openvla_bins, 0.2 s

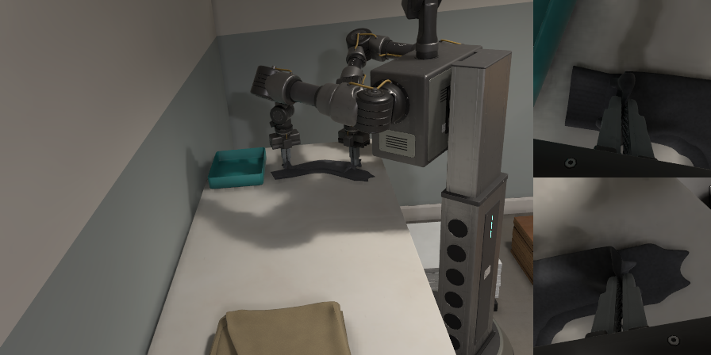R 332 -61 1923, 11 89 43, 71 23 -66, 4. L 78 -64 1998, 10 85 51, 97 -20 15, 5. Base. Camera 867, -11 -89 -43

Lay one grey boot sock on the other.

128 130 128 128 128 128 13 128 130 128 128 128 128 15 128 128 128
